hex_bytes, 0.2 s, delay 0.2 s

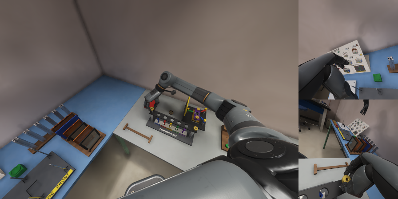R 16 544 416, 0 99 -13, -94 -4 -34, 16, tips 17 27 123, 25 60 125, 6 59 124, -14 43 56. L -663 364 27, 0 100 0, 100 0 7, 96, tips 17 13 122, 29 -106 123, 6 -107 125, -18 -107 121. Base. Head -17 48. Camera 721, 0 74 67, 100 0 0

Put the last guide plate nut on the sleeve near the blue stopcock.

8027F5826800800800FBC800800800800800800800800800800800800800800800800800800000800800800800800800800800800800800800800800800800800
